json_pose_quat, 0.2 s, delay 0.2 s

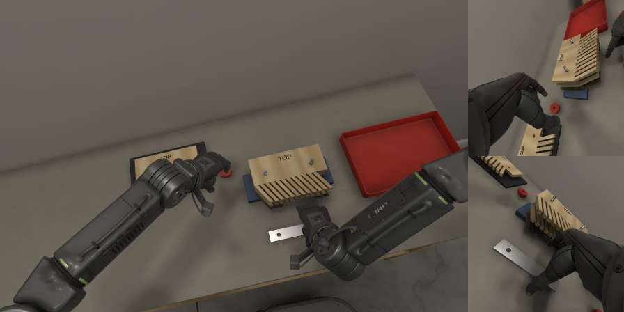R 400 -8 55, 1 4 -100, 100 1 1, 57, tips 13 -9 104, 12 86 105, 5 37 62, -8 33 56, -18 33 50. L 527 172 152, 0 0 -100, -71 70 0, 30, tips 12 -10 105, 13 -69 106, 5 -36 62, -8 -34 56, -18 -33 50. Base. Camera 253 107 814, 44 3 -90, -17 -98 -11
{"right": {"position": [0.400, -0.008, 0.055], "rotation": [0.012, -0.702, -0.712, -0.018], "gripper": 0.057, "thumb": [0.013, -0.009, 0.104], "index": [0.012, 0.086, 0.105], "middle": [0.005, 0.037, 0.062], "ring": [-0.008, 0.033, 0.056], "little": [-0.018, 0.033, 0.050]}, "left": {"position": [0.527, 0.172, 0.152], "rotation": [0.000, 0.385, -0.923, 0.000], "gripper": 0.030, "thumb": [0.012, -0.010, 0.105], "index": [0.013, -0.069, 0.106], "middle": [0.005, -0.036, 0.062], "ring": [-0.008, -0.034, 0.056], "little": [-0.018, -0.033, 0.050]}, "base": [0.000, 0.000, 0.000]}

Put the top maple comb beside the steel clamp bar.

{"right": {"position": [0.412, -0.018, 0.129], "rotation": [0.064, -0.699, -0.709, -0.070], "gripper": 0.049, "thumb": [0.013, -0.003, 0.104], "index": [0.013, 0.082, 0.105], "ring": [-0.008, 0.034, 0.056]}, "left": {"position": [0.527, 0.166, 0.150], "rotation": [0.014, 0.409, -0.912, 0.012], "gripper": 0.029, "thumb": [0.013, -0.011, 0.105], "index": [0.013, -0.068, 0.106], "little": [-0.017, -0.033, 0.049]}}
